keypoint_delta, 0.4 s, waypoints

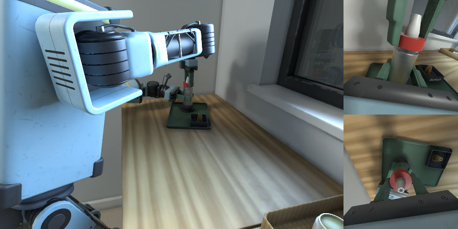R 83 271 977, 1 100 -1, 28 -1 -96, 52. L 91 342 974, 94 11 -32, -32 0 -95, 47. Base. Camera 421, 0 41 91, 100 1 0

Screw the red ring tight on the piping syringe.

R501501500554499480442501523 L500500500504501509497502490 B500500500
